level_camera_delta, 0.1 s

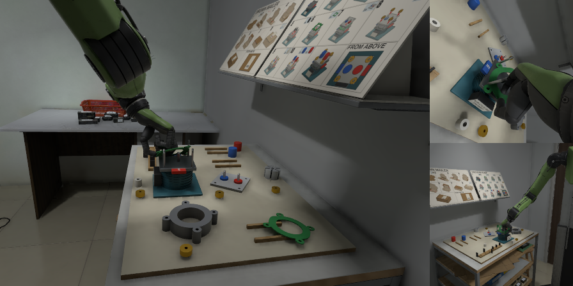R -136 274 694, 7 92 -40, 98 1 19, 3, tips 17 32 107, 19 58 108, 7 44 70, -10 41 62. Base. Camera 1193, 2 30 95, 100 -7 0

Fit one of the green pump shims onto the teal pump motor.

R500500501500500500497t500503497i500496498m500500499r500500500 B500500500
